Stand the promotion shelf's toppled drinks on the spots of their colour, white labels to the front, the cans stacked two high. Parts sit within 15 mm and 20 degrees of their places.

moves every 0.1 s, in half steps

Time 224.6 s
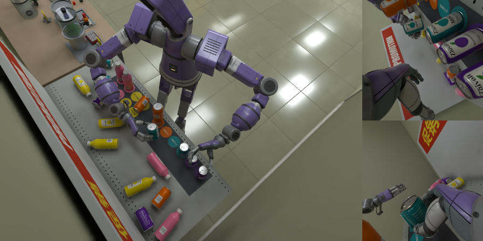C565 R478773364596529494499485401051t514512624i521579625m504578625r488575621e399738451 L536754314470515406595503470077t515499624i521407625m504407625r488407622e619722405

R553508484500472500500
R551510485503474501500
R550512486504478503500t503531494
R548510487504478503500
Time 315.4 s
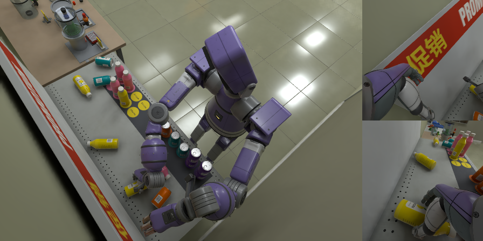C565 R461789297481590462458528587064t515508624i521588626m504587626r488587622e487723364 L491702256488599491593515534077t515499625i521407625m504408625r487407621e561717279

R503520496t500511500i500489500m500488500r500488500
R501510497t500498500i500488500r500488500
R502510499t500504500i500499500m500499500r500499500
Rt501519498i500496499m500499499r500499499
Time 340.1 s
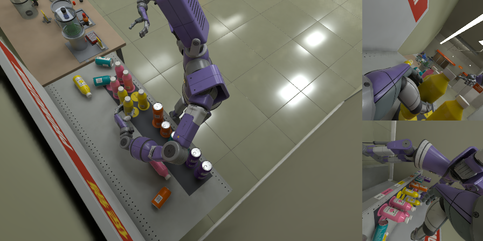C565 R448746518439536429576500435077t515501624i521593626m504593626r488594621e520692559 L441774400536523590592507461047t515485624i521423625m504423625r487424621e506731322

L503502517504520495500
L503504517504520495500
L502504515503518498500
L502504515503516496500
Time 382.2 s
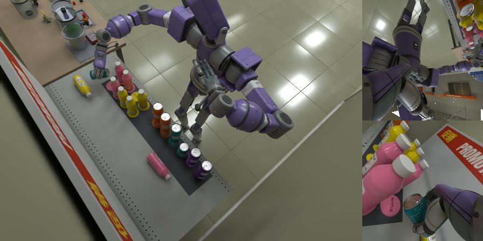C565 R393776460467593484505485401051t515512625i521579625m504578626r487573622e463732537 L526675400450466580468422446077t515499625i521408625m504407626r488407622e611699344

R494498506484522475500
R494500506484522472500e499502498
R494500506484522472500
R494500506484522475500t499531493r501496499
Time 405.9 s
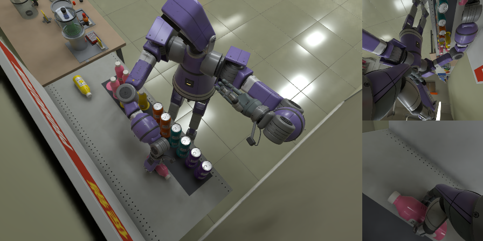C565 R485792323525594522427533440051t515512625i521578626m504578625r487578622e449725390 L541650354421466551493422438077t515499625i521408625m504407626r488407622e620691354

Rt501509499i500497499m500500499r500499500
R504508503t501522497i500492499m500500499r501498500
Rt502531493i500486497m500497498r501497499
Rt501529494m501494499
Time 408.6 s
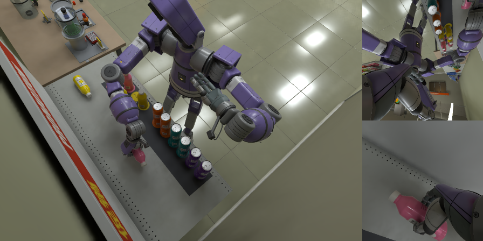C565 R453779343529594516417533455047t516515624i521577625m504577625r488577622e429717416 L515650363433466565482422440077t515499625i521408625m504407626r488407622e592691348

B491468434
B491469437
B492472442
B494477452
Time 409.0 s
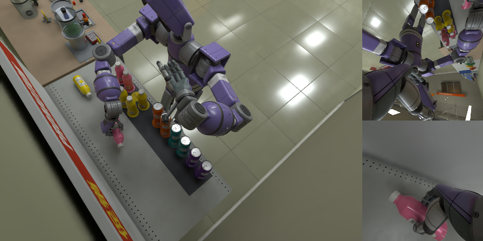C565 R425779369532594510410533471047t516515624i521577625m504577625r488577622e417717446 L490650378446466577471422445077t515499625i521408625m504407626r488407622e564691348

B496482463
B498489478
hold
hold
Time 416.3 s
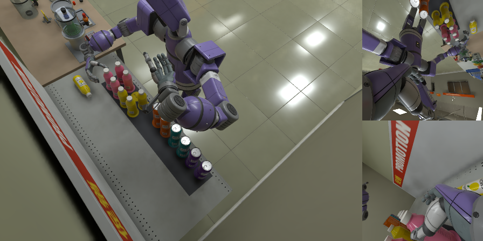C565 R399769455588500452452502412077t515501624i521593625m504593625r487593622e428755535 L482650384452466581467422447077t515499625i521408625m504407626r488407622e552691349

R465442428517480518500
R478458428516478525500
R485468433514480529500
R491478439512482530500
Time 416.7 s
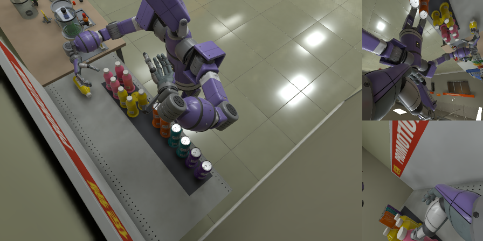C565 R391758439593521469466507406077t515501624i521593625m504593625r487593621e415748519 L482650384452466581467422447077t515499625i521408625m504407626r488407622e552691349

R498486444513484532500
R503494452515486531500
R506498458516488532500
R508502466517492530500
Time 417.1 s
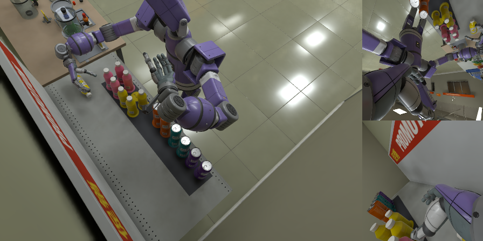C565 R391757430589542482475511404077t515501624i521593625m504593625r487593621e409742509 L482650384452466581467422447077t515499625i521408625m504407626r488407622e552691349

R509504472516494528500
R510508481515496523500
R509508488513498520500
R508508493511498515500
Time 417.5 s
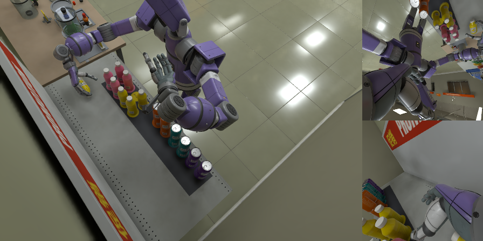C565 R393759425578562493476519405077t515501624i521593625m504593625r487593621e407739506 L482650384452466581467422447077t515499625i521408625m504407626r488407622e552691349

R507506496509500511500
R503504498
hold
hold
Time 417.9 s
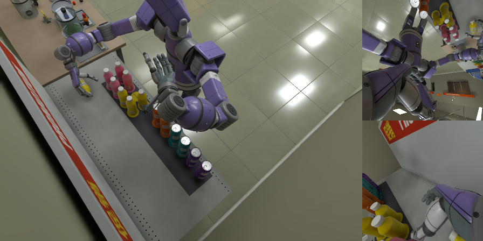C565 R394760424575566495475522406077t515501624i521593625m504593625r487593621e407739507 L482650384452466581467422447077t515499625i521408625m504407626r488407622e552691349

hold
B500498500
B500494500
B500488500
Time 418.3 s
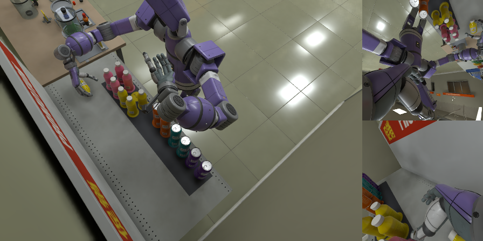C565 R393760425575566495475522406077t515501624i521593625m504593625r487593621e407739508 L481650385452465581467422447077t515499625i521408625m504407626r488407622e552691350

B500481500
B500474500
B500470500
B500468500
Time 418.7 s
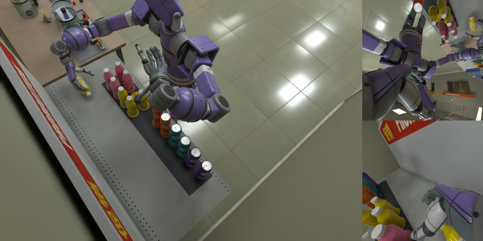C565 R385760434575566495475521406077t515501624i521593625m504593625r487593621e400739516 L474650394452466581467422447077t515499625i521408625m504407626r488407622e545691358

B500467500
B500466500
B500468500
B500471500
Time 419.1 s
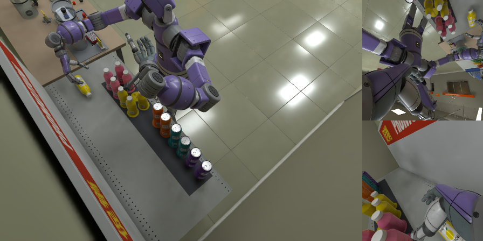C565 R376760446575566495475521406077t515501624i521593625m504593625r487593621e391739527 L464650406452466581467422447077t515499625i521408625m504407626r488407622e536691369

B500475500
B500479500
B500485500
B500492500
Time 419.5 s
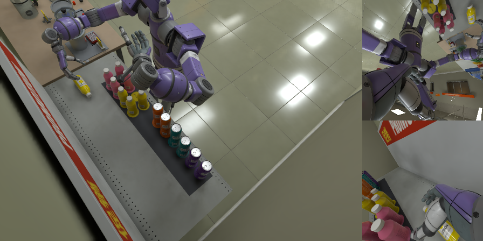C565 R371761453575566495475521406077t515501624i521593625m504593625r487593621e385739534 L459650413452466581467422447077t515499625i521408625m504407626r488407622e530691377

hold
hold
hold
hold
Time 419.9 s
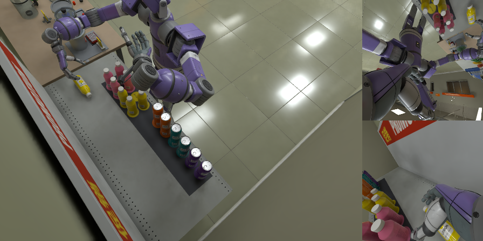C565 R372760452575566495475521406077t515501624i521593625m504593625r487593621e385739535 L460650412452465581467422447077t515499625i521408625m504407626r488407622e530691377

hold
hold
hold
hold
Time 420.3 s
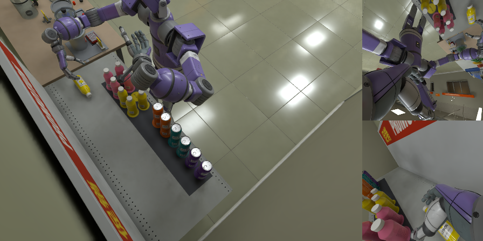C565 R371760452575566495475521406077t515501624i521593625m504593625r487593621e385739535 L460650412452466581467422447077t515499625i521408625m504407626r488407622e530691377

hold
hold
R508502493499498507500t500501500i500499500m500499500r500499500
R515504485502496515500
R522506478501494522500
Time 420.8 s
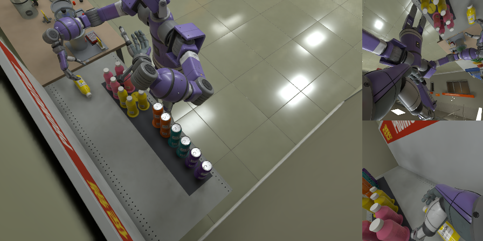C565 R372761451573568496475521405076t515501624i521592625m504592625r487593621e385739535 L459650412452466581467422447077t515499625i521408625m504407626r488407622e530691377

R527508471499492528500
R528510468500490532500
R530508467499488535500
R530508467499488535500
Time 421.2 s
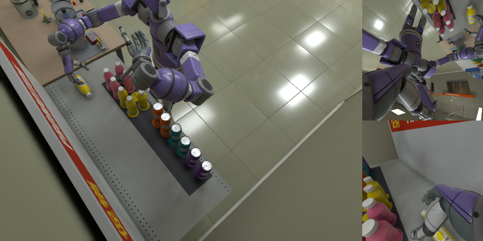C565 R377763445556583501478516404075t515502624i521592625m504592625r487592621e385739533 L460650412452466581467422447077t515499625i521408625m504407626r488407622e530691377

R530510467497488536500
R526510469496486534500
R526510472496486534500
R524508473496486534500
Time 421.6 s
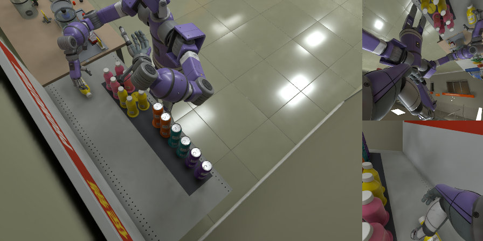C565 R383766438529596504485508402075t515502624i521592625m504592625r487592621e385739530 L460650412452466581467422447077t515499625i521408625m504407626r488407622e530691377

R524508473496484534500
R521510472495482532500
R519510473497480531500
R519510476497480531500
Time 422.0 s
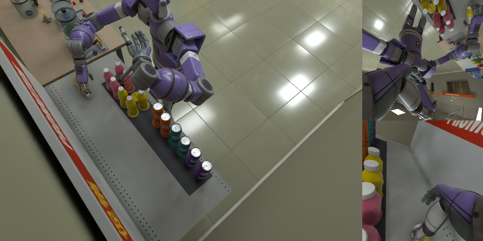C565 R387768432503600504497504400075t515502624i521592625m504592625r487592621e385740525 L460650412452466581467422447077t515499625i521408625m504407626r488407622e530691377

R517510477494480531500
R515510478494478531500
R514510481496476530500
R513508482497476527500
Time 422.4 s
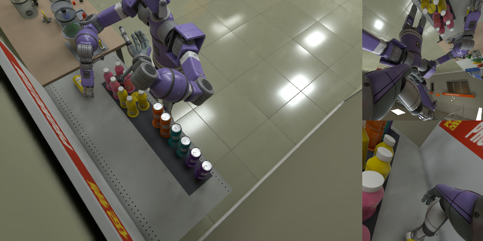C565 R389770426479598499513502401075t515502624i521592625m504592625r487592621e386741522 L460650412452466581467422447077t515499625i521408625m504407626r488407622e530691377

R509510483498474524500
R506510485498472524500
R504508486498470524500
R503506489498470522500
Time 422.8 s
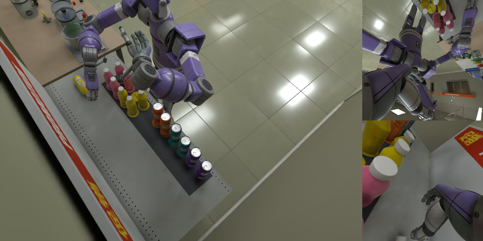C565 R390772423462592491533504406075t515502624i521592625m504592625r487592621e386741520 L460650412452466581467422447077t515499625i521408625m504407626r488407622e530691377

R501508493501468518500
R495508496503466517500
R494508497504466516500
R491506500505468513500
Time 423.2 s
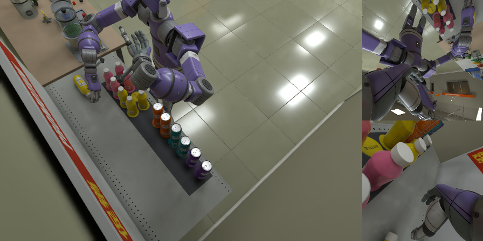C565 R389774421454587482555512417075t515502624i521592625m504592625r487592621e385739520 L460650412452466581467422447077t515499625i521408625m504407626r488407622e530691377

R490504503508466510500
R487504505509466509500
R486504508511466508500
R485504511513464507500
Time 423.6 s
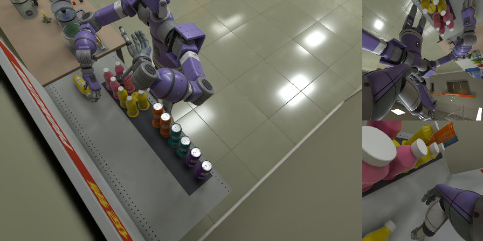C565 R386775422453585476573522435075t515502624i521592625m504592625r487592621e383735520 L460650412452466581467422447077t515499625i521408625m504407626r488407622e530691377

R484502511515466506500
R483502514516466505500
R481502515518466504500
R480502518518468504500
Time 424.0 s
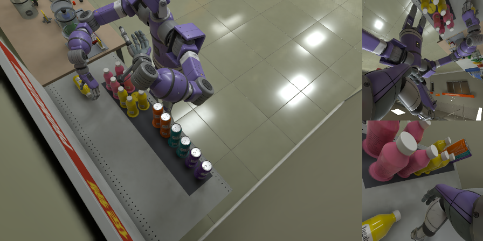C565 R383775424456586474585530456075t515502624i521592625m504592625r487592621e382731517 L460650412452466581467422447077t515499625i521408625m504407626r488407622e530691377

R480500518520470503500
R481502520522470502500
R481500520522470502500
R480502522524470502500
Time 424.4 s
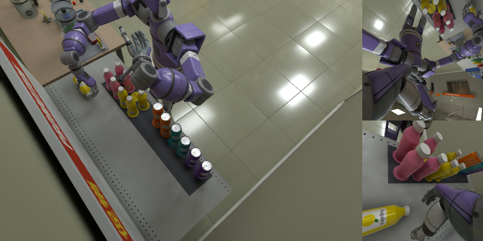C565 R379775430462590478592536486075t515502624i521592625m504592625r487592621e382728512 L460650412452466581467422447077t515499625i521408625m504407626r488407622e530691377

R480502525524472502500
R480502525524472502500
R481500527524472502500
R481500527526474502500
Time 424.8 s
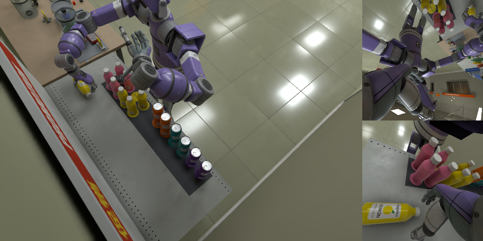C565 R374776435464592486592537513075t515502624i521592625m504592625r487592621e383724506 L460650412452466581467422447077t515499625i521408625m504407626r488407622e530691377

R480502530527474503500e504478470
R480504530527476503500
R481504531527476503500
R483504530527476503500e505484476
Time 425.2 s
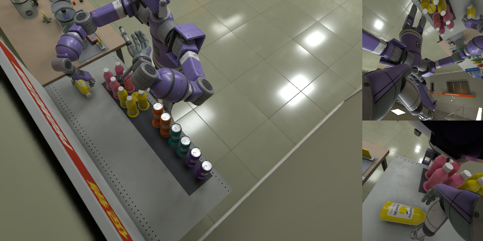C565 R370777443464593498586533538075t515502624i521592625m504592625r487592621e384720500 L460650412452466581467422447077t515499625i521408625m504407626r488407622e530691377

R483504530525478504500e504478479
R485504527521482504500e505478484
R488504523518486504500e502480487
R490508519515488503500e502486487
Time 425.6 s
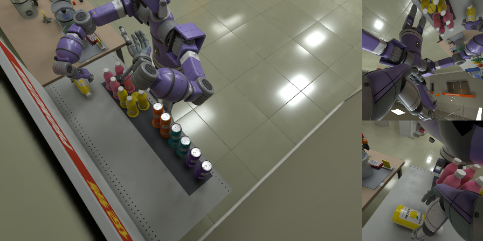C565 R367777449462592509579528555075t515502624i521592625m504592625r487592621e385716497 L460650412452466581467422447077t515499625i521408625m504407626r488407622e530691377

R492510514511492503500e502492492
R495504507505496502500
hold
hold
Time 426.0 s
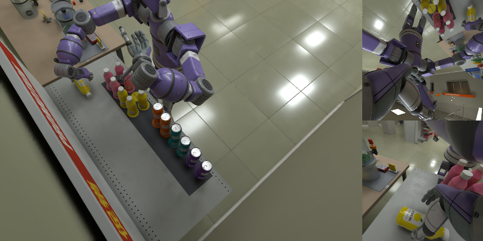C565 R366779451460591512576525560075t515502624i521592625m504592625r487592621e385715496 L460650412452466581467422447077t515499625i521408625m504407626r488407622e530691377

hold
R499512498499500503500
R498526497
R495538496
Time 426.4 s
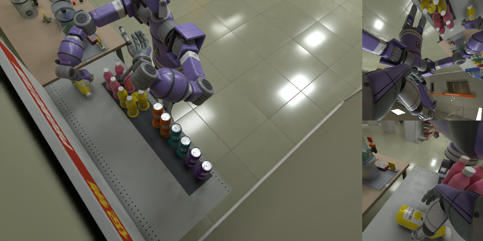C565 R365782451459591512576526560075t515502624i521592625m504592625r487592621e385716495 L460650412452466581467422447077t515499625i521408625m504407626r488407622e530691377

R494542497498500501500t500504500i500497500m500497500r500497500
R495542496t500510500i500492500m500491500r500491500
R495538496t500513500i500488500m500488500r500488500
R495528496t500513500i500488500m500488500r500488500
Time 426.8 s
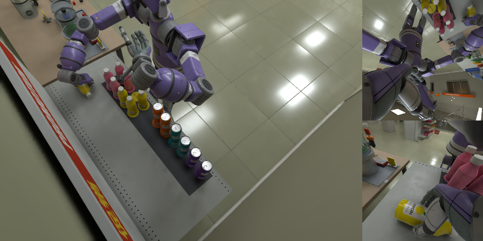C565 R364790450459591511576527559059t515510624i521584625m504584625r487584621e388721493 L460650412452466581467422447077t515499625i521408625m504407626r488407622e530691377

R498520497t500511500i500488500m500488500r500488500
R496512497t499498500m500495500r500493500
R497510499t499510499i499497500m501500500r500499500
Rt500524496i499494498m500499499r500499500
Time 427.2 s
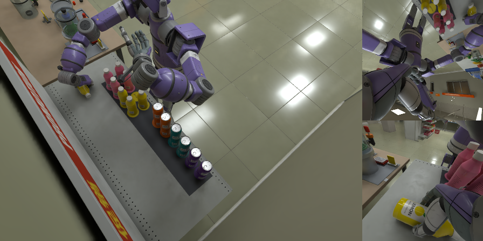C565 R363793450459590511576527559051t516511624i521576626m504577625r487576622e389723491 L460650412452466581467422447077t515499625i521408625m504407626r488407622e530691377

Rt502534493i499491498m500496498r500499500
Ri500489498m500494499
R503504501500500500500t501531493i500485497m500490498r500496499
Ri500484497
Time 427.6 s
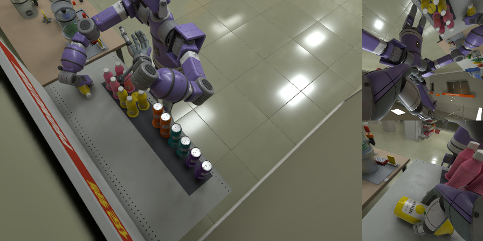C565 R364793450458590511575528560048t516515624i521577625m504578625r487577622e389723491 L460650412452466581467422447077t515499625i521408625m504407626r488407622e530691377

hold
hold
R498502501
R498492501
R501478502
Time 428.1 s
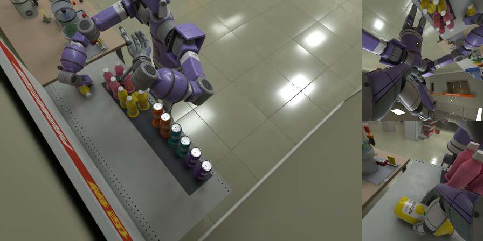C565 R364792450459590511576527560047t516515624i521577625m504577625r487577621e388723491 L459650412452466581467422447077t515499625i521408625m504407626r488407622e530691377

R504458503
R505446504
R505442504e487466514
R505446504e488466511
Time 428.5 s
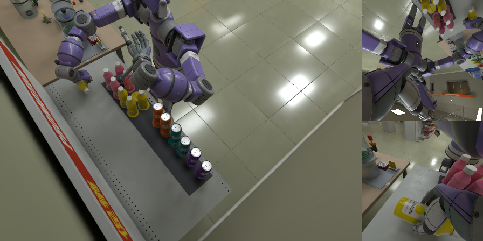C565 R364782450459590511575528560047t516515624i521577625m504577625r487577621e386717495 L460650412452466581467422447077t515499625i521408625m504407626r488407622e530691377

R504470503
hold
R500498500
hold
R499494498
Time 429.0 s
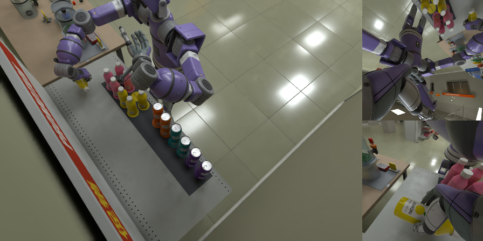C565 R365778451459590511576527559047t516515624i521577625m504577625r487577621e385715496 L460650412452466581467422447077t515499625i521408625m504407626r488407622e530691377

R499482498498500501500t500530493m501491498r501497500
R494464497495502503500e493472508
R485450494488504507500e488456516
R476442490480506509500e487454526
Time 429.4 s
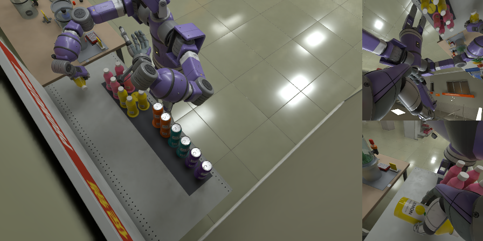C565 R363772450456590507575532557047t515515624i521577625m504578625r488578622e383709498 L460650412452466581467422447077t515499625i521408625m504407626r488407622e530691377

R467442486475508509500
R463444484473508513500
R466452485473508513500
R470460487476506511500
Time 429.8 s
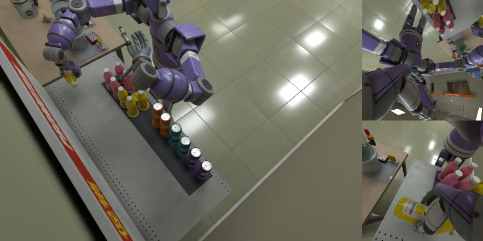C565 R355760446448585493575549545047t515515624i521577625m504578625r488578622e381703504 L459650412452466581467422447077t515499625i521408625m504407626r488407622e530691377

R474466490480506509500
R478472489482506508500
R482478492486504508500
R487482493490502506500
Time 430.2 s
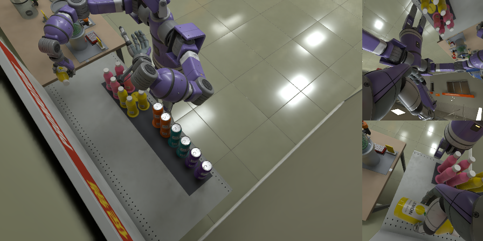C565 R349754444442580484573559534047t515515624i521577625m504578625r488578622e380700508 L460650412452466581467422447077t515499625i521408625m504407626r488407622e530691377

R494488497
hold
R500500500498500501500
hold
